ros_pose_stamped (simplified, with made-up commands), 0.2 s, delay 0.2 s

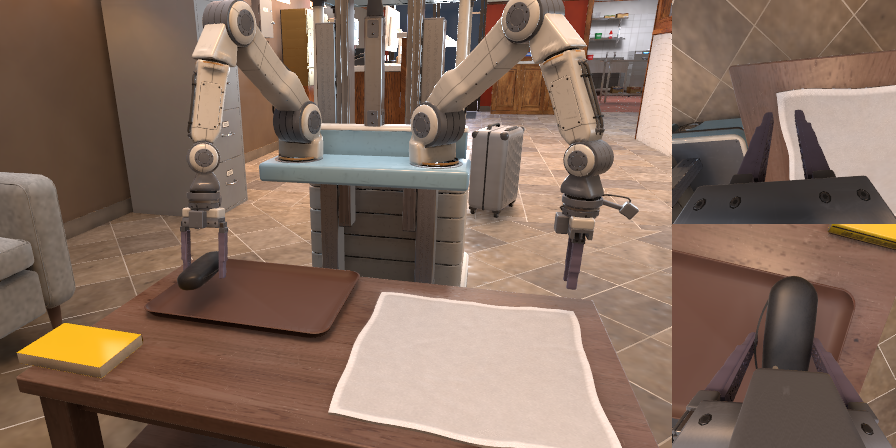R 675 -264 78, 21 3 -98, 12 -99 0, 69. L 540 481 82, 0 0 -100, 100 0 0, 28. Camera 1528 286 500, -91 -27 -31, -28 96 -2
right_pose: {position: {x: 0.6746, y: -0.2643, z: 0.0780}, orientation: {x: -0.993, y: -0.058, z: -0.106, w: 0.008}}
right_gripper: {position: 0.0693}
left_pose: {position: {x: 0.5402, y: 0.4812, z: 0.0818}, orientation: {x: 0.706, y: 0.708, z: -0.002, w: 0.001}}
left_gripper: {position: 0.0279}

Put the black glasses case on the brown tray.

right_pose: {position: {x: 0.6474, y: -0.2796, z: 0.0668}, orientation: {x: -0.994, y: -0.024, z: -0.103, w: 0.003}}
right_gripper: {position: 0.0596}
left_pose: {position: {x: 0.5402, y: 0.4811, z: 0.0819}, orientation: {x: 0.706, y: 0.708, z: -0.002, w: 0.001}}
